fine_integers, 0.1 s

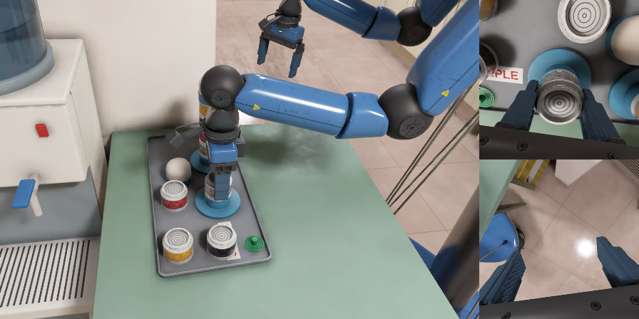R 533 -106 108, 8 5 -100, 97 -24 6, 94. L 510 362 58, 0 0 -100, 51 -86 0, 54. Base. Camera 285 931 625, 24 -74 -63, -93 -35 6
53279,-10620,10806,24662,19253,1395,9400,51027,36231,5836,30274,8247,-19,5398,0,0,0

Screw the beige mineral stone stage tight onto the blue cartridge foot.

53437,-10504,10749,24663,19255,1359,9400,51085,36428,5694,30271,8251,-2,6598,2,7,-1
